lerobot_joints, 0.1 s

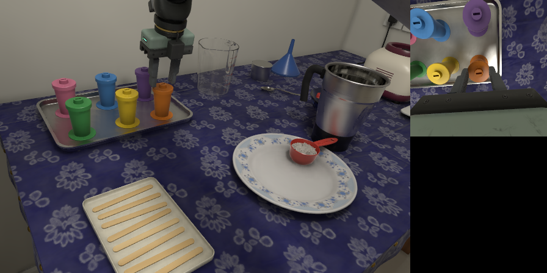R joints 6 64 -3 53 5 55 -10, 765 -91 101, 15 0 -99, 0 -100 0, 42. Torso joints 521. Base. Camera 162 261 400, 64 -54 -54, -58 -80 12
{"j1.pos": 6.2, "j2.pos": 63.5, "j3.pos": -3.1, "j4.pos": 52.7, "j5.pos": 4.8, "j6.pos": 55.1, "j7.pos": -9.9, "grip.pos": 38, "t1.pos": 521.0, "forward.pos": 0.0, "left.pos": 0.0, "turn_left.pos": 0.0}

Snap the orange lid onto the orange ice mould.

{"j1.pos": 6.1, "j2.pos": 60.6, "j3.pos": -3.2, "j4.pos": 53.9, "j5.pos": 4.6, "j6.pos": 56.9, "j7.pos": -9.8, "grip.pos": 55, "t1.pos": 521.1, "forward.pos": 0.0, "left.pos": 0.0, "turn_left.pos": 0.0}
